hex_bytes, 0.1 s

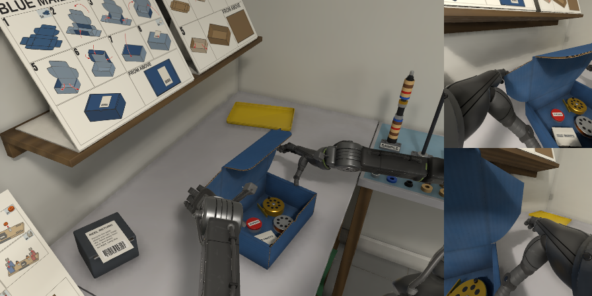R 193 655 907, -67 74 1, -24 -23 94, 81, tips 14 -31 89, 18 110 90, 4 110 90, -11 111 88, -26 105 69. L 1 574 637, 37 78 50, 72 10 -68, 81, tips 13 31 89, 18 -110 90, 3 -111 91, -10 -111 88, -26 -106 69. Base. Camera 1507, 0 54 84, 100 0 0

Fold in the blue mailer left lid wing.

80080080080080080000080080080080080080080080080080080080080080080082083381686987476A000800800800800800800800800800800800800800800800800800800
